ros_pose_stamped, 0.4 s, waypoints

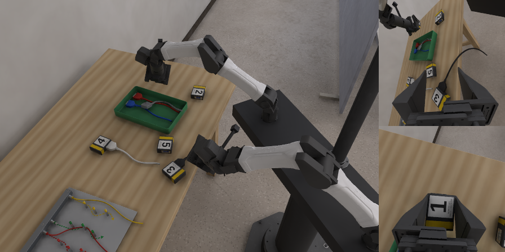R 378 -792 78, -12 -49 -87, -86 49 -15, 61. L 382 -234 132, 0 -83 -56, -67 42 -62, 75. Camera 724 499 1096, -24 -64 -73, -92 39 -4
right_pose: {position: {x: 0.3775, y: -0.7923, z: 0.0781}, orientation: {x: 0.469, y: -0.845, z: 0.189, w: 0.178}}
right_gripper: {position: 0.0605}
left_pose: {position: {x: 0.3816, y: -0.2345, z: 0.1324}, orientation: {x: 0.314, y: -0.824, z: 0.439, w: 0.170}}
left_gripper: {position: 0.0747}

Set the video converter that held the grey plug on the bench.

right_pose: {position: {x: 0.3714, y: -0.8130, z: 0.0305}, orientation: {x: 0.480, y: -0.840, z: 0.175, w: 0.182}}
right_gripper: {position: 0.0504}
left_pose: {position: {x: 0.3807, y: -0.2257, z: 0.1389}, orientation: {x: 0.312, y: -0.824, z: 0.440, w: 0.171}}
